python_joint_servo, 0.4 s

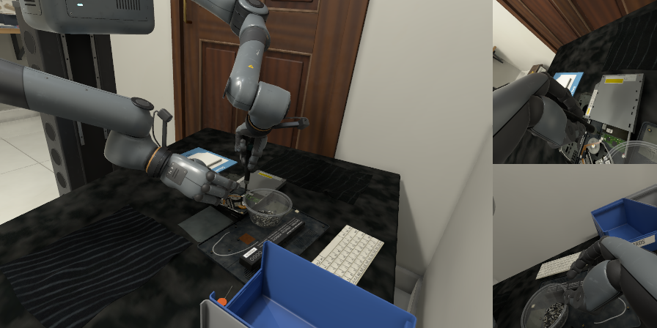R joints 36 50 -73 102 151 32 -16, 542 -29 638, 30 81 -50, 94 -34 1, 8, tips 16 29 123, 25 64 125, 6 44 75, -13 40 67. L joints 63 27 -84 72 90 -104 -161, 489 129 619, -8 -3 -100, 78 -62 -5, 7, tips 16 -34 123, 24 -57 124, 6 -59 124, -14 -43 56. Torso joints 526. Base. Camera 883 -468 960, -50 74 -44, 81 59 7
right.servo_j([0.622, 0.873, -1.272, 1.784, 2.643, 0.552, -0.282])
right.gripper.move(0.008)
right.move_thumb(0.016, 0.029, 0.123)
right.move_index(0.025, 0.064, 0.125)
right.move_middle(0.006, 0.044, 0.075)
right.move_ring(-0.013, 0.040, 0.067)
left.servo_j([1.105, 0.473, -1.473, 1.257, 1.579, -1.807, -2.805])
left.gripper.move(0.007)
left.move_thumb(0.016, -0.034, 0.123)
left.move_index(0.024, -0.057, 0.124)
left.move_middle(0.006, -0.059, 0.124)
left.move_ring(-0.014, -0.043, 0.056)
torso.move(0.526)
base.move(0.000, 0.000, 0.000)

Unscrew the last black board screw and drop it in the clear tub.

right.move_thumb(0.017, 0.029, 0.124)
right.move_index(0.025, 0.063, 0.125)
left.servo_j([1.105, 0.481, -1.471, 1.270, 1.581, -1.810, -2.800])
left.gripper.move(0.000)
left.move_thumb(0.022, -0.069, 0.106)
left.move_index(0.023, -0.039, 0.116)
left.move_middle(0.006, -0.040, 0.114)
left.move_ring(-0.013, -0.042, 0.057)
